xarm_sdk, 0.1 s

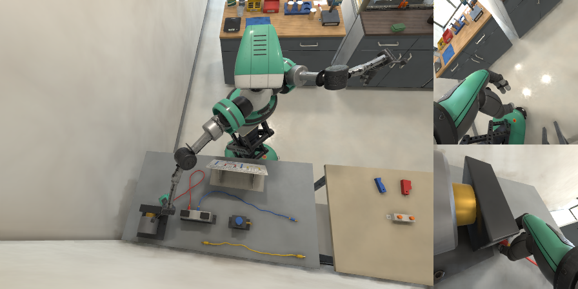R 34 -780 15, 2 -5 -100, -100 2 -2, 11, tips 15 32 124, 24 60 126, 7 58 125, -10 40 64, -21 39 58. L 320 598 322, 20 -24 -95, 61 -72 31, 29, tips 15 -25 125, 24 -69 126, 7 -69 126, -10 -40 66, -21 -39 59. Base. Camera 500 -535 1355, -39 18 -90, 62 77 -11
right.set_servo_cartesian([34.4, -780.0, 14.8, -178.9, -2.8, -91.1])
right.set_gripper_position(101)
right.move_thumb(14.8, 32.5, 124.1)
right.move_index(23.7, 59.7, 125.6)
right.move_middle(6.6, 58.0, 124.8)
right.move_ring(-9.9, 40.0, 63.5)
right.move_little(-21.2, 38.8, 57.9)
left.set_servo_cartesian([319.7, 597.7, 322.0, 161.7, 0.3, 40.2])
left.set_gripper_position(258)
left.move_thumb(15.0, -24.9, 124.6)
left.move_index(24.2, -68.9, 125.6)
left.move_middle(6.8, -69.2, 125.7)
left.move_ring(-9.8, -40.1, 65.7)
left.move_little(-21.5, -38.7, 59.4)
base.move(0.0, 0.0, 0.0)

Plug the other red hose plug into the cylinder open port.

right.set_servo_cartesian([35.2, -779.3, 13.5, -178.7, -2.7, -91.1])
right.set_gripper_position(0)
right.move_thumb(15.9, 44.6, 121.3)
right.move_index(22.9, 52.7, 123.7)
right.move_middle(6.5, 53.1, 123.1)
right.move_ring(-9.9, 40.0, 60.5)
right.move_little(-20.1, 38.7, 56.6)
left.set_servo_cartesian([319.8, 597.1, 322.4, 161.7, 0.3, 40.2])
left.move_thumb(15.0, -24.6, 124.7)
left.move_index(24.2, -68.8, 125.6)
left.move_ring(-9.8, -40.0, 65.3)
left.move_little(-21.3, -38.7, 59.4)
